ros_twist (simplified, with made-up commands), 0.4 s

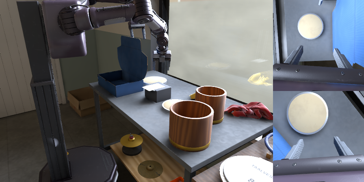R 608 -26 134, 14 31 -94, 91 -41 0, 80. L 549 219 306, 2 -34 -94, -100 -7 1, 80. Base. Camera -3 -1214 507, 32 87 -37, 93 -35 -3

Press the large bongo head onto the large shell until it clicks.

right_twist: {linear: {x: -0.005, y: 0.023, z: -0.149}, angular: {x: 0.00, y: -0.01, z: 0.72}}
right_gripper: {position: 0.080}
left_twist: {linear: {x: 0.055, y: 0.013, z: -0.213}, angular: {x: 0.01, y: 0.00, z: 0.15}}
left_gripper: {position: 0.080}
cmd_vel: {linear: {x: 0.000, y: 0.000}, angular: {z: 0.000}}
